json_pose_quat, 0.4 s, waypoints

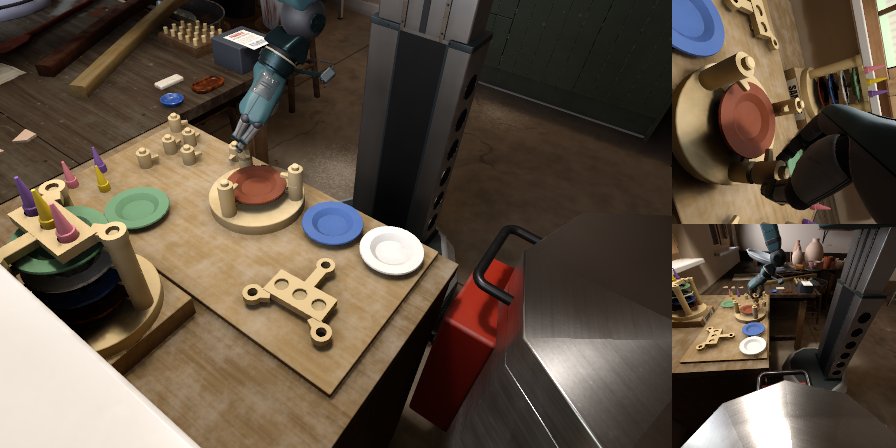R 442 -79 825, 13 -42 -90, 93 35 -3, 12, tips 15 28 125, 15 65 126, 6 43 71. Camera 912 448 1294, -60 -40 -70, -60 80 5
{"arm": {"position": [0.442, -0.079, 0.825], "rotation": [0.174, 0.551, 0.804, -0.140], "gripper": 0.012, "thumb": [0.015, 0.028, 0.125], "index": [0.015, 0.065, 0.126], "middle": [0.006, 0.043, 0.071]}}

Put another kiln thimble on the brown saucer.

{"arm": {"position": [0.441, -0.079, 0.816], "rotation": [0.172, 0.552, 0.804, -0.138], "gripper": 0.000, "thumb": [0.015, 0.031, 0.125], "index": [0.015, 0.062, 0.126]}}
